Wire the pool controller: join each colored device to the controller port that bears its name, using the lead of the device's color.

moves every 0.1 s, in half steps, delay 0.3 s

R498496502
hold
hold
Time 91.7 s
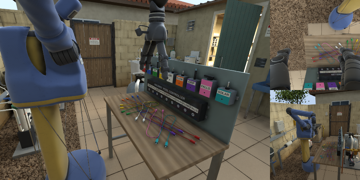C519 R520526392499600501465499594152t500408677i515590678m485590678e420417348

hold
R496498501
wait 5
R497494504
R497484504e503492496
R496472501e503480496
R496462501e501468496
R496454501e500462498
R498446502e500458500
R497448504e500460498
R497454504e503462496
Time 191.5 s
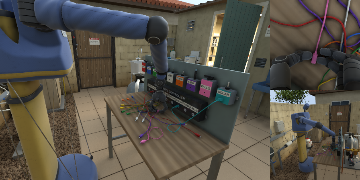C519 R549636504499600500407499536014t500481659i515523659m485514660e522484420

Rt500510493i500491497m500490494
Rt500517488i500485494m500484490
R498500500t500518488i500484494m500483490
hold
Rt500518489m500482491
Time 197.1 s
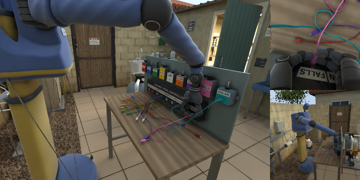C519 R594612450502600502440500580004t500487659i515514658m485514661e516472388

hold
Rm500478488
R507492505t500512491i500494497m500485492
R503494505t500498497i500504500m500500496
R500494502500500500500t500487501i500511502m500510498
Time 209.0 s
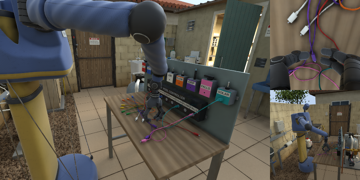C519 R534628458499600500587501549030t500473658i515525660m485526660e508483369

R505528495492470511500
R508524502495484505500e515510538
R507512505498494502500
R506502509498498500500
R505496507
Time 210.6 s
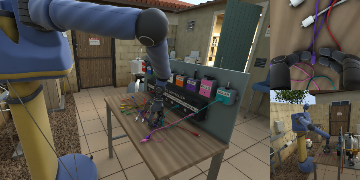C519 R537636457494600494571509570021t500476658i515520660m485520660e512486379

Ri500496501m500496501
Ri500496501m500496501
Ri500495500m500495500
Ri500495500m500495500
Ri500495500m500495500
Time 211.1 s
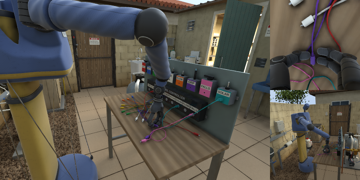C519 R537636457494600494571508570016t500475658i515514660m485514660e512486378

Ri500496500m500496500
Ri500496500m500495500
Ri500496500m500501500
Rt500504500i500499500m500501500
Rt500512496i500496497m500495497
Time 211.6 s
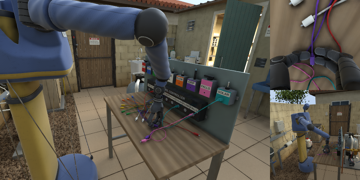C519 R537636457494600494571509570011t500475659i515507660m485509660e512486378

Rt500519492i500490494m500488494
Rt500523487i500486490m500483490
Rt500520488i500486491m500482490
Rt500520489m500481490
Ri500487492
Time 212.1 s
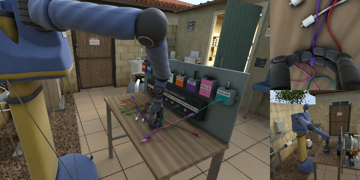C519 R537636456494600494571509570002t500481658i515503658m485509660e512486378

Rt500520488
Rt500521488i500486491m500480489
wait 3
R497488504
R497474505502496500500
R489450512502490498500t500520488i500487492m500480489
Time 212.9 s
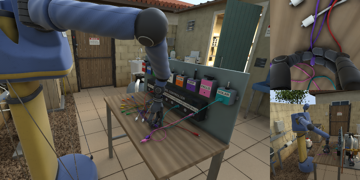C519 R537636456494600494571509570001t500482658i515502659m485509660e512486379

R481430523500484498500t500517490i500489493m500482491e503460496
R464424546500474498500t500513493i500492495m500485493e511456516
R448434565500466500500i500492495
R445448581500460500500t500515491i500490494m500483491
R451458590500454498500t500518490i500489493m500482490e524478562
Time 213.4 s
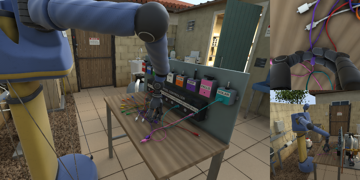C519 R533623462496600494562507578001t500482659i515502659m485509662e512478378

R473464597502450498500t500517490e526480575
R495466597502448498500t500514492i500492494m500485492e525480580
R519470591504446501500t500516491i500490493m500483491e520482573
R538474583504446501500t500518490i500489493m500482490e517482567
R550480567504446499500t500519488i500487491m500480488e512484553
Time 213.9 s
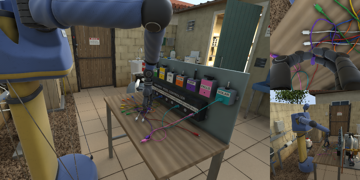C519 R524612483500600495528505596001t500482659i515502660m485509662e519471395

R555490550504446499500t500521486i500486490m500478487e508488540
R568498536504450499500t500522485i500485489m500478486
R577506532504454499500t500522486
R574508529502466498500e507504538
R560510528502480498500e507506538
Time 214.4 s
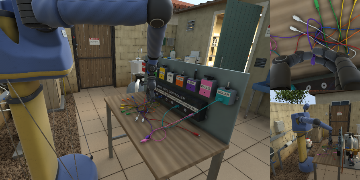C519 R536608501501600498478502597001t500482659i515501660m485509662e522467410

R539508520502490498500e505508527
R522504513
R509498506t500520487i500487491m500479488
Rt500517490i500489493m500482490
Rt500514492i500492495m500484492
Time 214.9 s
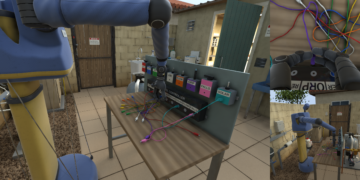C519 R552611508501600501456500590001t500482659i515501659m485509662e523467418

Rt500512494i500494496m500486493
hold
hold
hold
hold
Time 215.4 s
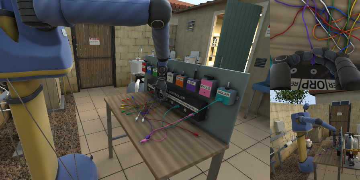C519 R553611508502600501456500590002t500481660i515502660m485509663e523467418

hold
hold
hold
hold
hold
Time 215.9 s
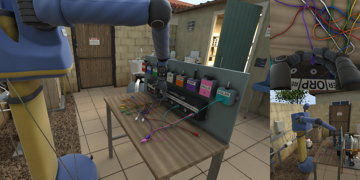C519 R553612508502600501456500590002t500481660i515502660m485509663e523467418

hold
hold
hold
R501498504500498498500
R504498509501496496500
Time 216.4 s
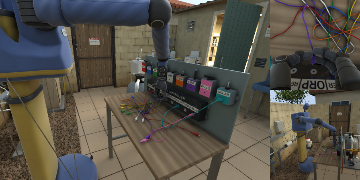C519 R553612508502600501456500590002t500481660i515502660m485509663e523467418

R510498512501496496500
R516498513501496494500
R516498511
R512498511
R510496510500500498500
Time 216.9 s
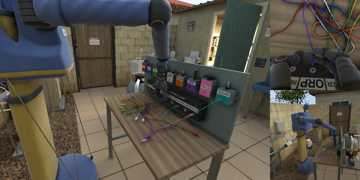C519 R555612510504600502454500589002t500481660i515502660m485509663e523468420

R509496508
R509496506
R509496506
Rt500514492i500491494m500485492
Rt500516490i500490492m500483490
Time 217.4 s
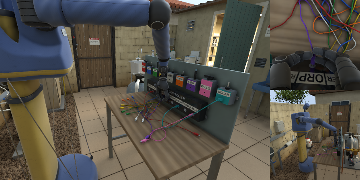C519 R559612512506600502454501589002t500481660i515502661m485509663e523468422

Rt500518489i500488491m500481489
Rt500520487i500487490m500480487
Rt500522486i500486490m500478487
Rt500523485i500485489m500478486
hold
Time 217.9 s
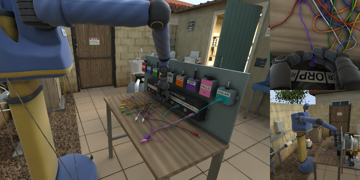C519 R559612512506600502454501589001t500482660i515502660m485509662e523468422

R503498505
R507498505
R511496508
R515496509
R516496511
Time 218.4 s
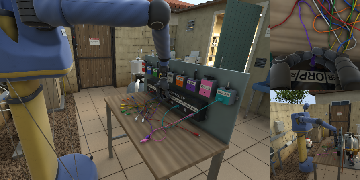C519 R560612513506600502454501589001t500482660i515501660m485509662e523469422

R516496511
hold
hold
R511496506t500521486i500487490m500479487
R505496505t500513492i500498495m500490492
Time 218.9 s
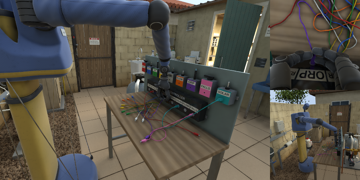C519 R561612513506600502454501589001t500482659i515501660m485509662e523469424

R500496502t500499499i500515500m500507497
R496496501t500492499i500518500m500514498
R495496503t500490500i500523501m500517499
R495492503t500490501i500515501
R492478498498502500500t500496500i500508500m500506500
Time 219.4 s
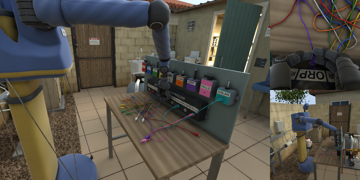C519 R561612513506600502454501589006t500481658i515508659m485512660e523469423

R489456494498504500500t500499500i500502500m500501500
R484424487500508500500t500502500m500499500
R484396480500514502500e495440464
R485376473500520502500t500501500
R488372469500522502500
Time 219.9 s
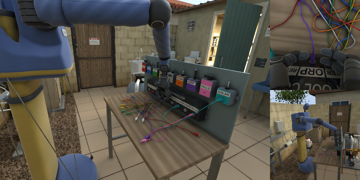C519 R559606512506600502456501590032t500471659i515526660m485527660e523464419

R491372464499526504500e485438450
R494376458499530504500e483440452
R493384444499538504500e480444447
R490404427499548506500e476456434
R487458412499554506500e477480430
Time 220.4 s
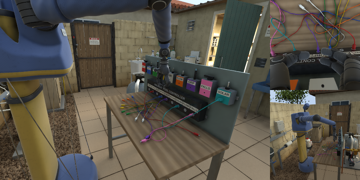C519 R557574503506600501475500597030t500473659i515526660m485526660e519445404

R486520405499556506500e482518429
R485576420499548504500e491554443
R487606442499536504500e499566465
R488620459500526502500e502572478
R490622467500522500500e503574486
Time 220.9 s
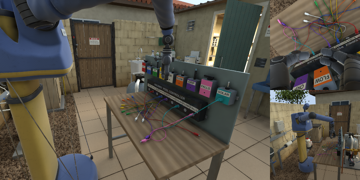C519 R555563482503600500520500598030t500473659i515526660m485526660e513444385

R489624471500518500500e504576493
R493624476500516500500e505578497
R500622482500514498500
R502618488500512498500e505576515
R505600495502508498500e505564517
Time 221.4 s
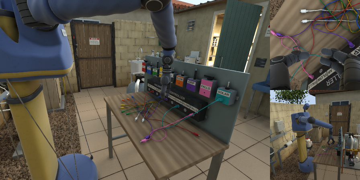C519 R553597471500600499541501591030t500473659i515526660m485526660e515463383

R506580499502504498500e504552519
R506552501500502498500
R504528503500502498500
R500510502
hold
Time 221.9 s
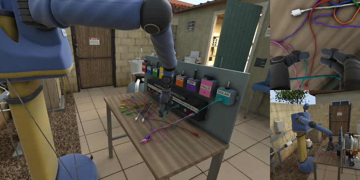C519 R555626469500600499549501587030t500473659i515526660m485526660e516477387

hold
hold
hold
R498508502t500505500i500495500m500495500
R498518502
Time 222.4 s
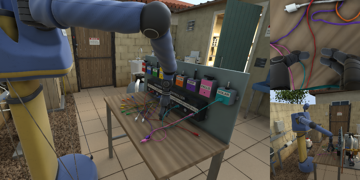C519 R555627469500600500549500587030t500473659i515526660m485526660e516479388

R498528502i500495500
R500532502t500503500i500495500m500495500
R496530501i500495500m500495500
R498518502500500500500t500503500i500495500
Rt500504500i500495500m500495500
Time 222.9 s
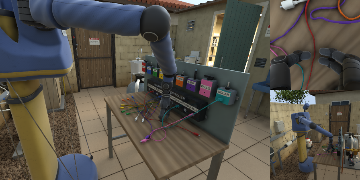C519 R555635469500600500549500587019t500478659i515519660m485520660e516483389

Rt500504500i500495500m500495500
R496498501t500504500i500495500
Rt500504500i500495500m500495500
Rt500504500i500495500m500495500
Rt500504500i500495500m500495500
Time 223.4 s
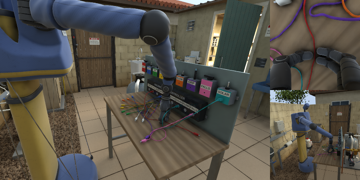C519 R555636469500600500550500587007t500483659i515513660m485513660e516485390

Rt500504500m500496500
Rt500504500i500495500m500495500
R498498502t500504500i500495500m500495500
R498496502t500505500
R493488505t500502500
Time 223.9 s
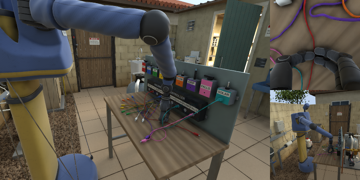C519 R555636469500600500549500587000t500489659i515506660m485506660e516485390

R488476510500502500500t500504497i500496498m500497498
R473458523t500507495i500493496m500493496
R455446534500504500500t500510493i500491495m500491495
R440448543i500492495e505482505
R431458548e507484514
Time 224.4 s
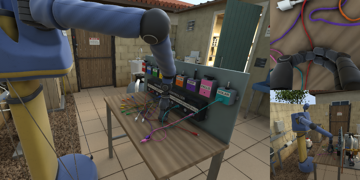C519 R551630473500600500550500586000t500490659i515504661m485504660e516483389

R427472549e507494518
R423482548500496502500e506498520
R416494540500494502500
R414500534500492500500
R411508525500488500500
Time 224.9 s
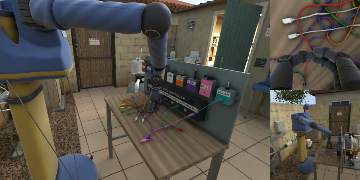C519 R534622484500600500550500586000t500490659i515504661m485504660e517479392

R410512521500486502500e503518517
R409514515500486502500e503516517
R412516511500486500500e501520515
R419518506500488500500e500524510
R430516504500488502500e500520508
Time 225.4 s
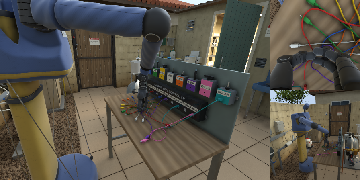C519 R511625490500600500541500591000t500490659i515504661m485504660e518482397

R449510502500492502500
R469504502500494500500
R485502501
hold
hold
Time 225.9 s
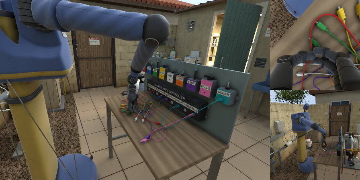C519 R495629490500600500532500595000t500490659i515504661m485504660e518487400

hold
Rt500507495i500495496m500495496
Rt500498497i500506498m500506498
Rt500487499i500518499m500518500
Rt500482501i500521500m500521501
Ri500517501
Rt500493501
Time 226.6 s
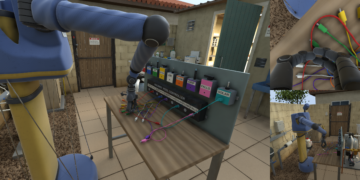C519 R495629490500600500532500595000t500490657i515506659m485506659e518487400

Rt500498500
hold
hold
hold
hold
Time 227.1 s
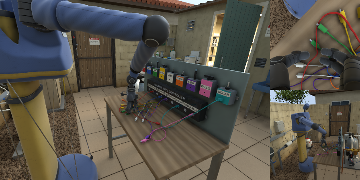C519 R495629490500600500532500595030t500473659i515526660m485525660e518487400

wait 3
R496488499
R493472496
R500444488500502500500
R517416477500504500500e494440456
R538402465500506500500e487430440
R558404454500508500500e479432431
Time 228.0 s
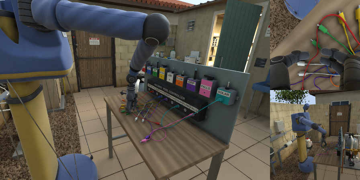C519 R494623489500600500533500595030t500473659i515526660m485525660e518484397

R569408451498508502500
R572406455498508502500
R569402459500506500500e473438440
R565398458500506500500e471440443
R568406454498506500500e472450447
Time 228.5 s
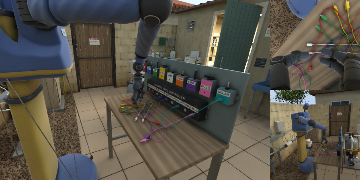C519 R510598477500600500539500592030t500473659i515526660m485525660e513465380

R579424451498508500500e474462456
R586468448498508500500e481486464
R582530449498508500500e492520480
R569576461498506500500e503540496
R551602478500504500500e511554515
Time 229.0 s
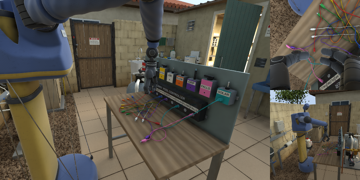C519 R531578464500600500544500590030t500473659i515526660m485525660e506453366

R535602491e513552517
R518588500499502496500
R508566502
R501542504
R500522502
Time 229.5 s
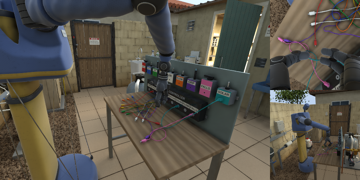C519 R545602458499600500548501588030t500473659i515526660m485525660e509465369

R500508502
hold
hold
hold
R487500506
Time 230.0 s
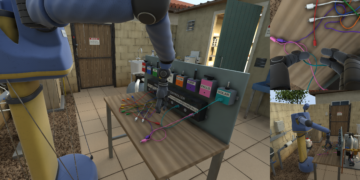C519 R546608459500600500548500588030t500473659i515526660m485525660e510469371

R475504511
R462510517
R455516520
R467532514e503520507
R487548506e506526513
R498558498e504534511
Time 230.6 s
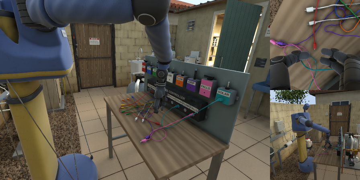C519 R540610461500600500548500588030t500473659i515526660m485525660e510471372

R505560497e502538509
R507552495e501532506
R505546495e501528506
R503532496e501522506
R500520498
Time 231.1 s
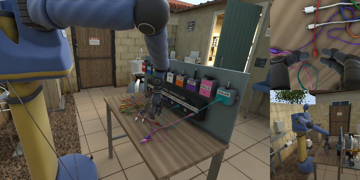C519 R539626461500600500548500588030t500473659i515526660m485525660e511479375

hold
R498500500
hold
hold
R500504502500490500500t500506500i500496500m500495500
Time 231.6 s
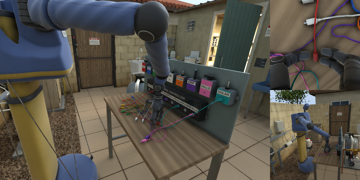C519 R539632461500600500548500588030t500473659i515526660m485525660e511482376

R500510502500482500500t500507500i500495500
R500514502500484500500m500495500
R497516504500490498500t500503500i500495500m500495500
R497510504t500502500i500495500m500495500
R498502502500498500500t500502500i500495500m500495500
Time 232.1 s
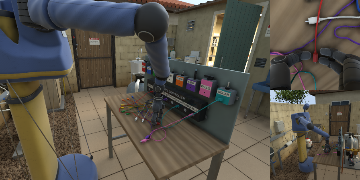C519 R540635461500600500539500592019t500479659i515521660m485520660e512482377

R498498500t500503500i500495500m500495500
Rt500504500i500495500m500495500
Rt500499500i500495500m500500499
R498500502i500495500
Ri500495500
